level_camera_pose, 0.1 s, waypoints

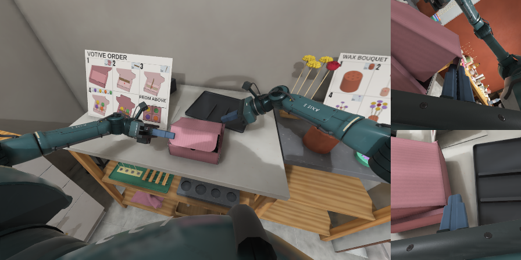R 120 396 471, -75 62 22, 29 1 96, 0. L -78 360 343, 96 0 -26, -18 -71 -68, 2. Base. Head 16 44. Camera 477, 0 70 72, 100 0 0
R530599368425562522529501596000 L480590336596500474482429432002 B500500500 E500500

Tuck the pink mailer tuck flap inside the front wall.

R520604373424561522528500596000 L480585335596499474488410458000 E499500
